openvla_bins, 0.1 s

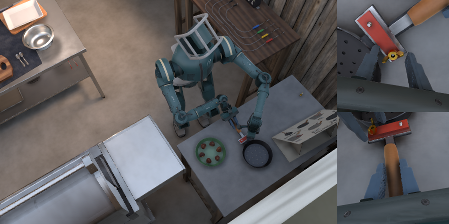R 447 94 2014, 49 84 22, -83 53 -18, 23. L 525 150 1977, 6 43 90, 26 -88 40, 43. Base. Camera 2849, -6 -41 -91

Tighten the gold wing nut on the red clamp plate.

128 128 128 128 128 128 0 128 128 128 127 109 90 100 128 128 128
